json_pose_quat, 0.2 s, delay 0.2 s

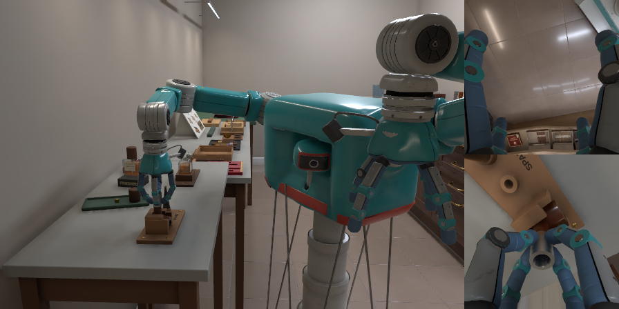R 507 -87 96, 0 -1 -100, 39 92 -1, 15, tips 0 -14 121, 14 0 122, 0 14 122, -14 0 122. L 350 492 245, 0 0 -100, 0 -100 0, 126, tips 0 73 123, 73 0 123, 0 -73 123, -73 0 123. Base. Camera 757 801 441, -45 -86 -24, -89 46 0
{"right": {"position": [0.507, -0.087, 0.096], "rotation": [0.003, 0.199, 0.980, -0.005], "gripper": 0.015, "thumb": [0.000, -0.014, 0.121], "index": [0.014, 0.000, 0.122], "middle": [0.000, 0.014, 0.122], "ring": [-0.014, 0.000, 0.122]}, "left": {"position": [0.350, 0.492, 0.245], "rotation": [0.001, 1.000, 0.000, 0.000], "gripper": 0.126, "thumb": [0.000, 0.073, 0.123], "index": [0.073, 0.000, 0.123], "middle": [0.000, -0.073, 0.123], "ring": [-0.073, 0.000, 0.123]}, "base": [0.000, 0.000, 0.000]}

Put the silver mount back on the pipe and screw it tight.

{"right": {"position": [0.507, -0.088, 0.096], "rotation": [0.004, 0.578, 0.816, -0.004], "gripper": 0.000, "thumb": [0.000, 0.019, 0.091], "index": [-0.031, 0.000, 0.069], "middle": [0.000, -0.029, 0.071], "ring": [0.030, 0.000, 0.069]}, "left": {"position": [0.350, 0.491, 0.246]}}
